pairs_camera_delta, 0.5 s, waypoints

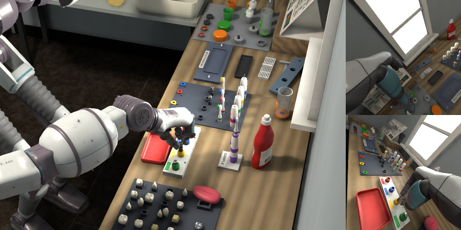R 23 78 1670, 16 67 73, 87 -45 21, 0, tips 22 44 152, 25 70 155, 9 56 79. L 255 -501 1921, 2 73 68, -83 -37 41, 119, tips 21 13 152, 30 -130 154, 6 -130 154. Camera 1269, -2 -73 -68

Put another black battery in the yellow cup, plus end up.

R: position x=+1 y=+8 z=+8 rotation rx=+0.0 ry=+0.0 rz=+0.0 grip=+1 thumb thumb_x=+2 thumb_y=+11 thumb_z=-3 index index_x=+2 index_y=-11 index_z=-4 middle middle_x=+0 middle_y=+0 middle_z=+0 | L: position x=+0 y=+0 z=+0
